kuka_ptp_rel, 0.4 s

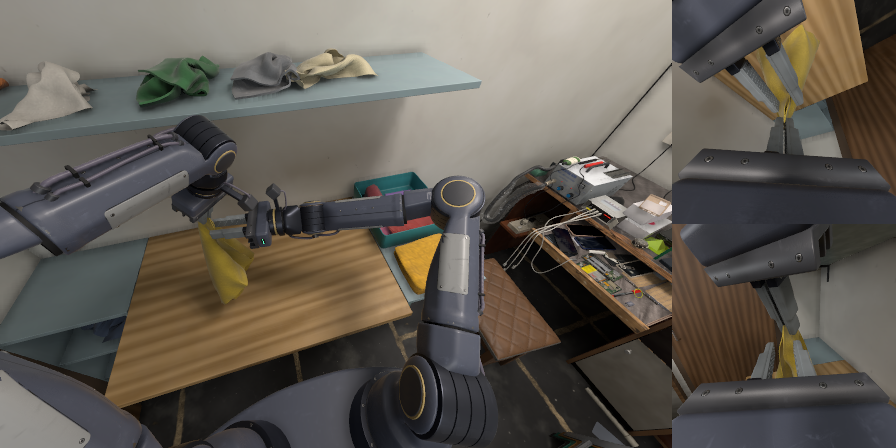R joints 21 60 57 100 60 23 47, 492 136 1145, 13 99 -1, 99 -13 -1, 26. L joints -6 27 34 85 -58 89 -84, 504 156 1177, 29 36 -88, -77 63 0, 2. Torso joints 557. Base. Camera 50 -22 1570, 65 -19 -73, -28 -96 0

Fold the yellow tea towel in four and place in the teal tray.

R: PTP_REL {A1 -1.40, A2 0.81, A3 -0.07, A4 -1.06, A5 0.20, A6 -0.73, A7 -0.11}
L: GRIP(2.1)
